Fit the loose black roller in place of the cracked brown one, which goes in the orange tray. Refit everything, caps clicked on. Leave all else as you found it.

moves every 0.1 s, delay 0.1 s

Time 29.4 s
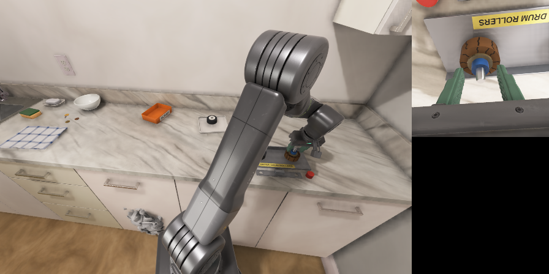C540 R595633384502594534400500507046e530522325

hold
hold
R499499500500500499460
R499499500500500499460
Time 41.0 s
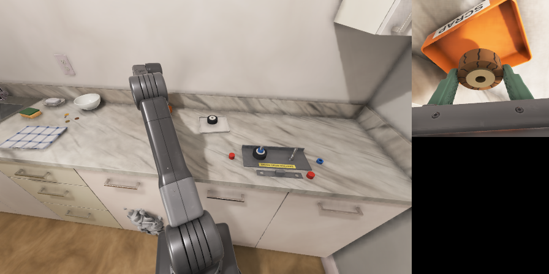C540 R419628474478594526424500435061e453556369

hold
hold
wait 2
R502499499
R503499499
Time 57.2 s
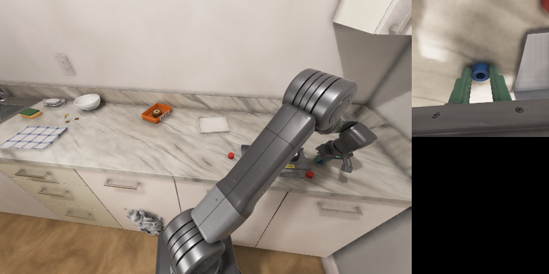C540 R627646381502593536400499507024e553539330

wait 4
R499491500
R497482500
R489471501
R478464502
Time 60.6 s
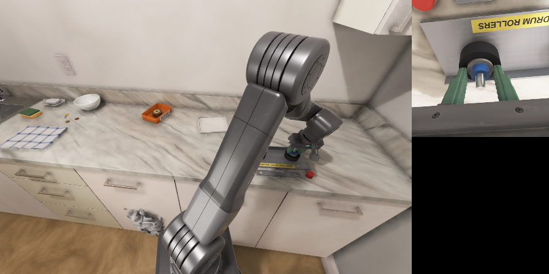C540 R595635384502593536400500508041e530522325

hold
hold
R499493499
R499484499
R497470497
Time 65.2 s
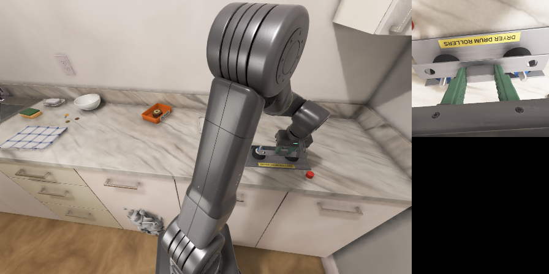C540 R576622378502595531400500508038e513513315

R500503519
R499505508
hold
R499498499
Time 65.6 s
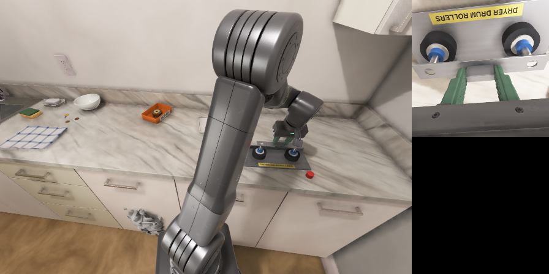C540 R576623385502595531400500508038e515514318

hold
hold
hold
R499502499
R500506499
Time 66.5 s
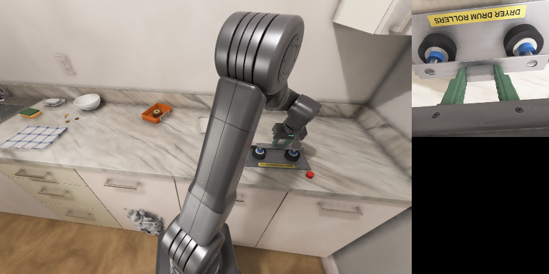C540 R577626385502595531400500508038e516515320

R499510499
R499508499
R499504499
hold
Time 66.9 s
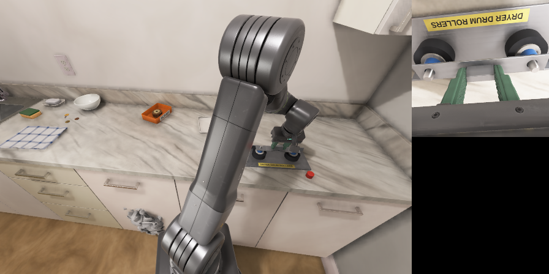C540 R577630385502595531400500508038e518516322

hold
R499500500500499500517
hold
R499500499
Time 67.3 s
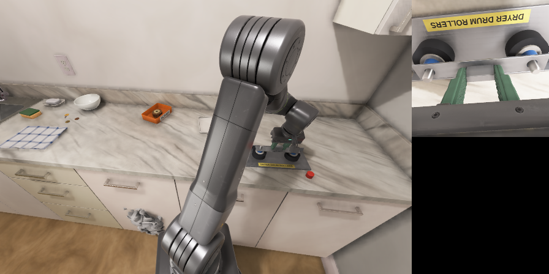C540 R577630386502595531400500507043e518516322

hold
hold
hold
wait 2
R499489500
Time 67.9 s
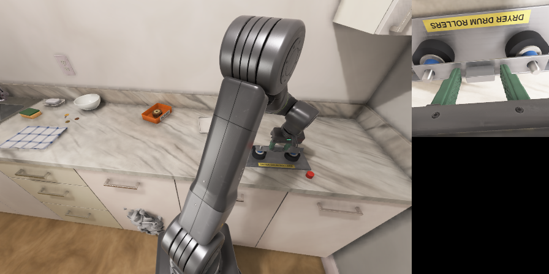C540 R577630385502595531400500507055e518516322

R500480499
R506479493
R514485487501500500493
R525496479
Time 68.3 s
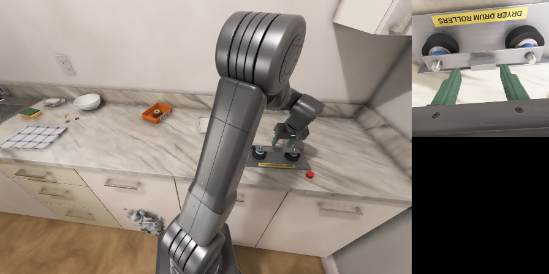C540 R580623383502595532400500507055e517515318

R532507472
R536515469
R535518470501500499500
R533521471
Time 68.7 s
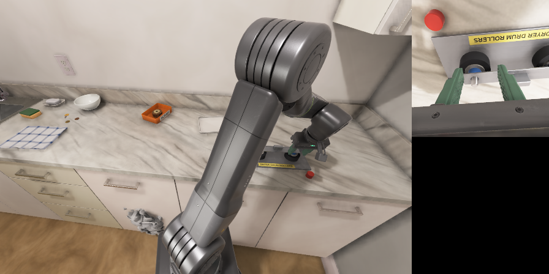C540 R595628371502594533400499507048e526518317

R531522473
R525520479501500500500
R516515486
R507508493
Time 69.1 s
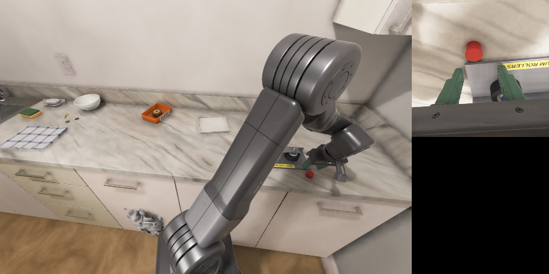C540 R606637361501594534400499506048e537522317

hold
hold
hold
R499509500
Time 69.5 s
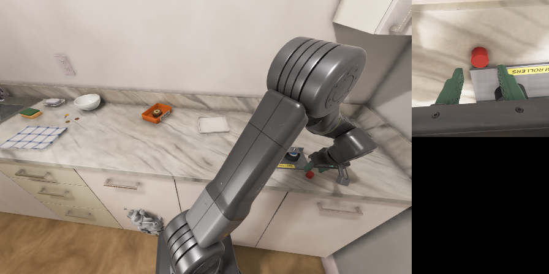C540 R607638361502594534400499507048e538523317

R499519500500501499500
R499520500
R499514500
R498507499
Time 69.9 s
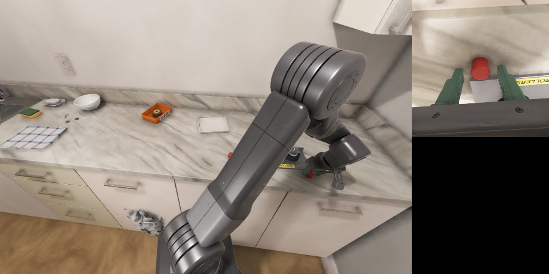C540 R607645361503594534400500507048e541525319

hold
R499499500
R500499500500500500460
R500499500500500500460
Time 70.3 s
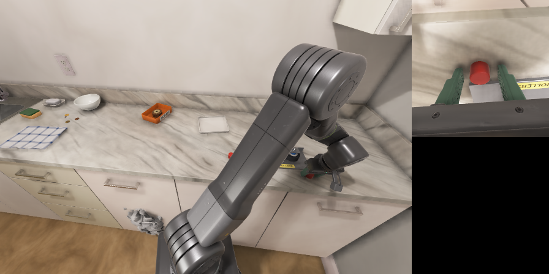C540 R607646361503594534400500508048e541526319

R499499500500500500460
R499500500500500500460
R499500499500500500473
hold
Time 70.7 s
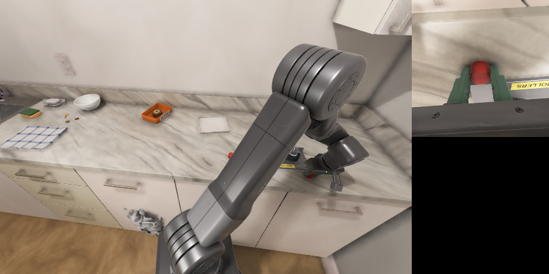C540 R607646361503594534400500508027e541526319

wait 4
R499492500
R498483501
R494472509
R490465518
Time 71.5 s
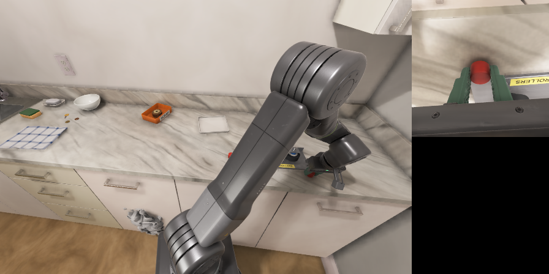C540 R606639363503594534400500508027e537523318

R486461527
R483463534
R481469537
R482477537
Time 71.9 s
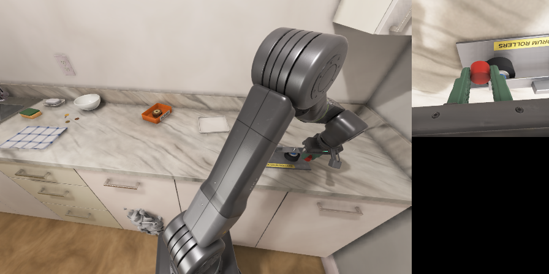C540 R600625374503594534400500508027e528519319

R486492527
R492505515
R496507505
R498503501
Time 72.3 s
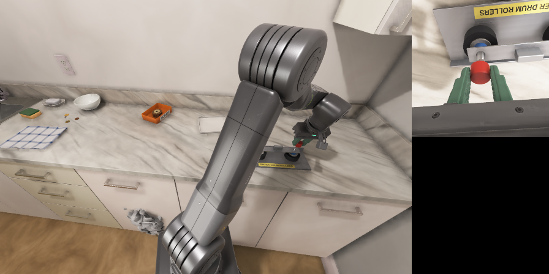C540 R595623384503594534400500508027e526519322

hold
hold
R499502499
R499505499
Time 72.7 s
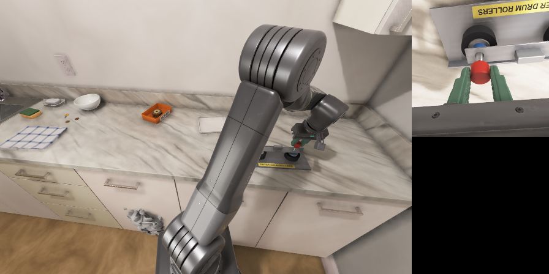C540 R595624385503594534400500508027e526519322

R499507499
R499507499500499500500
R499509499
R500511499
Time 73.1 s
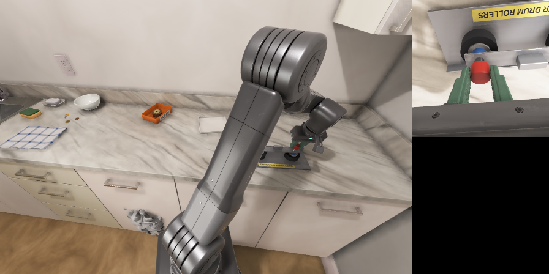C540 R595628384502594534400500507027e528520324

R500507499
R499502499
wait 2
R499503500
R499506500
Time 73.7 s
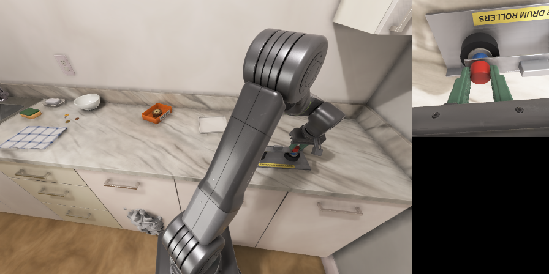C540 R595630384502594534400500507027e528521324

R499509500
R499512500
hold
R499513500
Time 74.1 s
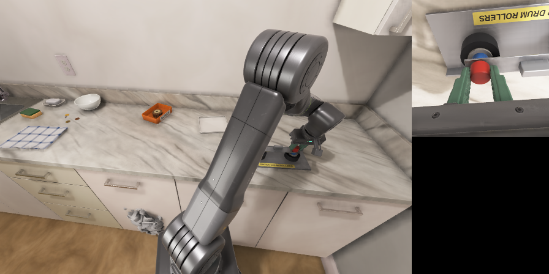C540 R596630385503594535400501507027e529521325

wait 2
R499515500
R499518500
R499519500
R499520500
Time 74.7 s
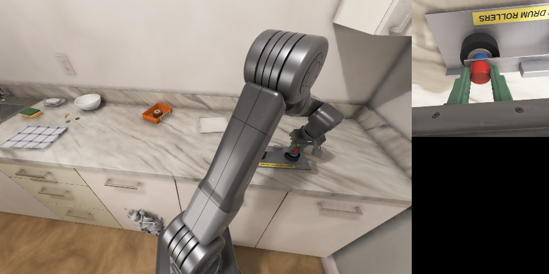C540 R596630385503593536400501506027e530521325

hold
hold
hold
R499509499
R499501499
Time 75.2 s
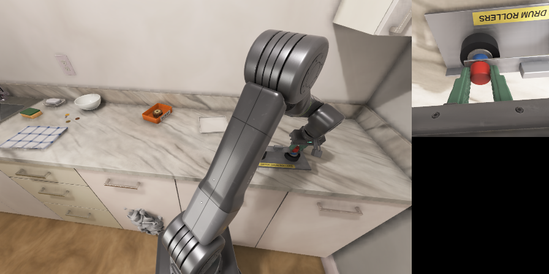C540 R596630385503593536400501507027e529521325

R499498499
R499497500
hold
hold
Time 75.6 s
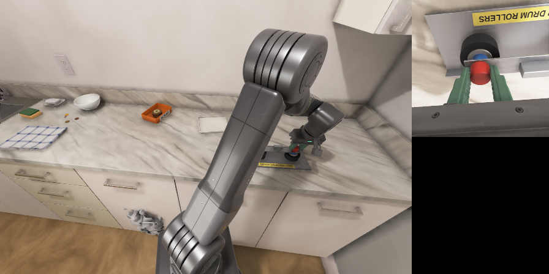C540 R595630384502594534400500507027e528521324

hold
R499499499500500500517
hold
hold
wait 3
